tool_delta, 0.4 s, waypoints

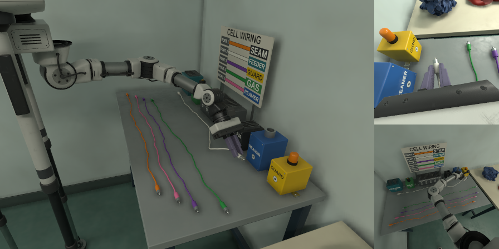R 193 477 679, 39 69 -60, -84 0 -55, 13. Base. Camera 583, 1 48 88, 100 -3 0

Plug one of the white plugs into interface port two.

R397481388531499470487 B500500500
